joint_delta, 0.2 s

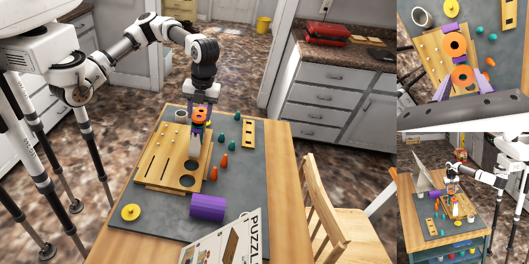R joints -62 110 76 110 66 95 40, 672 19 187, -1 0 -100, 100 -3 -1, 50. Torso joints 651. Base. Camera 748 -619 672, -9 75 -66, 98 17 7

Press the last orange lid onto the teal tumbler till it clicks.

R500494510512506488480490
